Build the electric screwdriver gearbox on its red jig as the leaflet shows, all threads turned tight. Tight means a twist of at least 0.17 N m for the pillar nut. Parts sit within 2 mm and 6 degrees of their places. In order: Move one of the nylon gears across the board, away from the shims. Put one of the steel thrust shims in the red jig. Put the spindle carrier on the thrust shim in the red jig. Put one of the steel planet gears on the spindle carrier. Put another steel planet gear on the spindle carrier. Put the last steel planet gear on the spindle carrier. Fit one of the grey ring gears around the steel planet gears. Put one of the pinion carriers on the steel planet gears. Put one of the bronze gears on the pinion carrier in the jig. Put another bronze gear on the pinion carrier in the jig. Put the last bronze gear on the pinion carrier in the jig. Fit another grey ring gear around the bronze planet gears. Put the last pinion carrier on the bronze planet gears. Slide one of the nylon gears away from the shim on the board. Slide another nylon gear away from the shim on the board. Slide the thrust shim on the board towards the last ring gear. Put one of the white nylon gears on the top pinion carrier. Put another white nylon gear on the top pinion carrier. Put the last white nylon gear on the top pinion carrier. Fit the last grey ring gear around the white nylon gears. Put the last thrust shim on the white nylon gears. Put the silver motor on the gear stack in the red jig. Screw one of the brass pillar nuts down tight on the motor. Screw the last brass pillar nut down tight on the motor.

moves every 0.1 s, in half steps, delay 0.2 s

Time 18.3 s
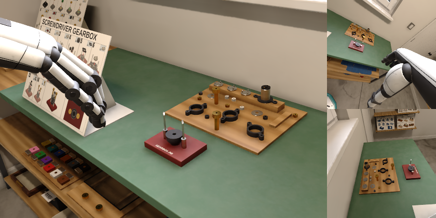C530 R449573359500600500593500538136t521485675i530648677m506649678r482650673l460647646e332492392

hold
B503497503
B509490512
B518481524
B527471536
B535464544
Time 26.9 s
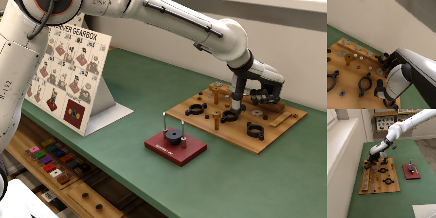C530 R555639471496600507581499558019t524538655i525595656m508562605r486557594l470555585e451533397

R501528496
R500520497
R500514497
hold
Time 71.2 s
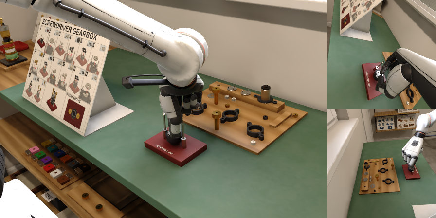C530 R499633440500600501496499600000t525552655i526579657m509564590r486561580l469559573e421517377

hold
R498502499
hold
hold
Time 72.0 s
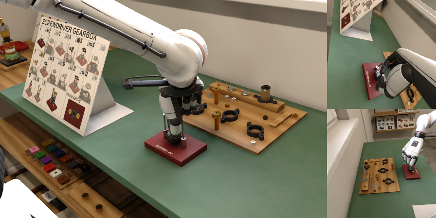C530 R499633440500600501496499600000t525553655i527579657m509564590r486561580l469559573e422517377

R500500503
hold
R498502499
R500504497
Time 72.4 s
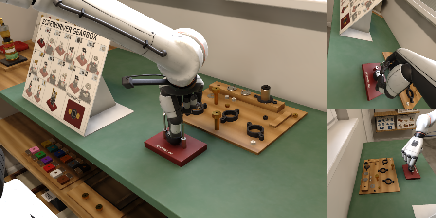C530 R499633440500600500496500600000t525553655i527579657m509564590r486561580l469559573e422517377

hold
hold
hold
R500498500
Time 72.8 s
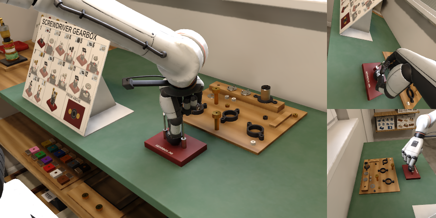C530 R499633440500600501496499600000t525553655i527579657m509564590r486561580l469559573e422517377

R500496500
R500496500
R500496500
hold
R500500500
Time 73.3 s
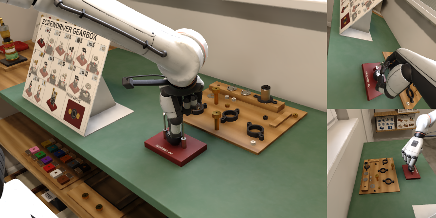C530 R499633440500600501496499600000t525553655i527579657m509564590r486561580l469559573e422517377

R501502498
R501504498
hold
R498502499
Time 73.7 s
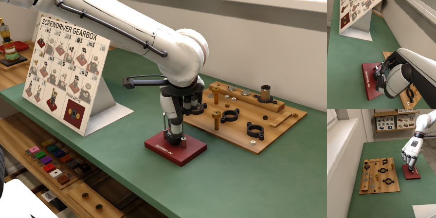C530 R499633440500600500496500600000t525553655i527579657m509564590r486561580l469559573e422518377

hold
hold
R498502499
R497506500
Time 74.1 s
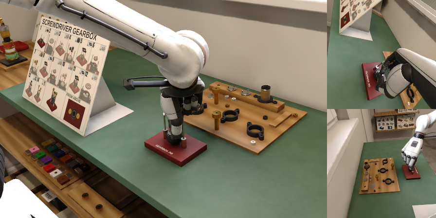C530 R500634440500600501496499600000t525553655i527579657m509564590r486561580l469559573e422518377

hold
R498500499
hold
hold
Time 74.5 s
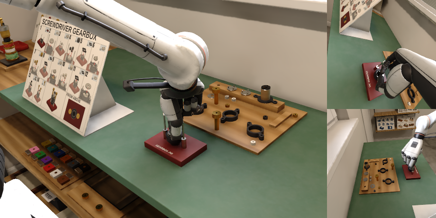C530 R499635440500600501496499600000t525552655i527579657m509564590r486561580l469559573e423518378

Rt500512495i501488494
Rt500504498i500496498
Rt500499500i500501500
hold
Rt500497500i500503500
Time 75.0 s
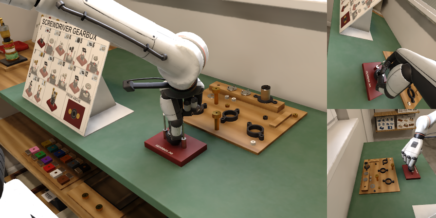C530 R499635440500600501496499600000t525552655i527579657m509564590r486561580l469559573e423518378

Rt500496500i500505500m500499504r500499502l500499502
Rt500498500i499504500m500499508r500498506l500498505
Rm500499508r500498505l500498504
R498496499m499500509r500498508l501498507
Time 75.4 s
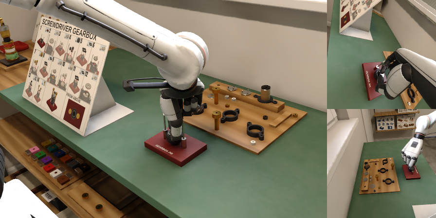C530 R499635440500600501496499600003t525549655i527583657m509563592r486560581l469558574e423518378

R498476499t499500500m499499508r500499507l501499506
R498454499m500499505r500499507l501499506
R500442500m500500503r500500503
R502440504502502501500r500500502
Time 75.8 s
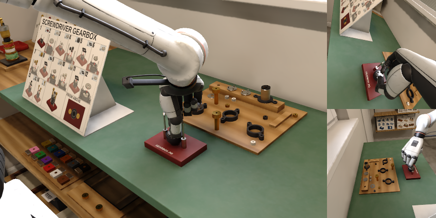C530 R499632440500600501496499600003t525549655i526584657m509562603r486558591l469556582e422517377

R508454526502506501500
R517474552499512502500t500498500i499502499
R526492580499518502500i499503499
R531504594500522500500t500498500
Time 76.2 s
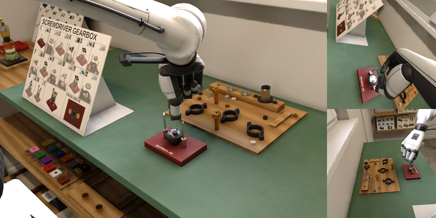C530 R500621444500600501500499600003t524549655i526584657m509562605r486557593l470555584e417517376

R531512600501524498500
R530514601502526497500
R531514600502526497500
R531514600504524495500
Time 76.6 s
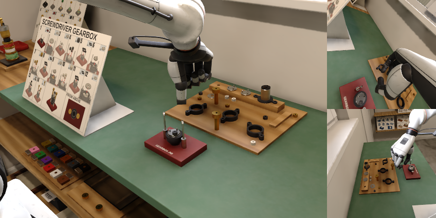C530 R506621461498600500514501599006t524547655i525587656m509562605r486557594l470555584e424518382

R531516600504524495500
R530516598504524495500
R530516601504524495500
R530516598502524497500
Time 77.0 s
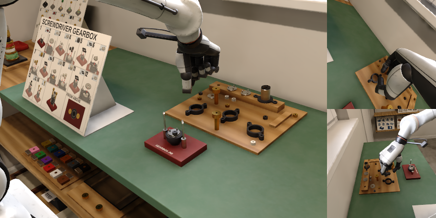C530 R515625486499600499534501594006t524547655i525587656m509562605r486557594l470555584e432523392

R529520596502524497500
R525526588504522495500
R519534566504516495500
R512534538504508495500
